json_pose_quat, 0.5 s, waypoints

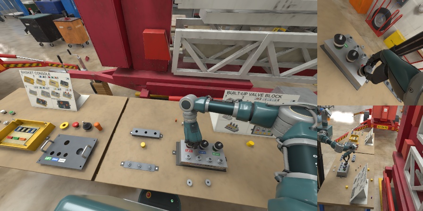R 389 -116 145, 1 0 -100, -91 -41 -1, 19, tips 14 29 124, 25 63 126, 6 63 125, -10 40 62, -21 40 56. Base. Camera 131 12 698, 64 13 -76, 19 -98 0
{"arm": {"position": [0.389, -0.116, 0.145], "rotation": [0.003, -0.839, 0.544, -0.003], "gripper": 0.019, "thumb": [0.014, 0.029, 0.124], "index": [0.025, 0.063, 0.126], "middle": [0.006, 0.063, 0.125], "ring": [-0.010, 0.040, 0.062], "little": [-0.021, 0.040, 0.056]}, "base": [0.000, 0.000, 0.000]}

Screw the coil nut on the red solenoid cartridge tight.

{"arm": {"position": [0.389, -0.116, 0.146], "rotation": [0.003, -0.442, 0.897, 0.002], "gripper": 0.005, "thumb": [0.017, 0.041, 0.121], "index": [0.023, 0.055, 0.123], "middle": [0.006, 0.056, 0.123], "ring": [-0.009, 0.041, 0.057], "little": [-0.021, 0.041, 0.052]}}
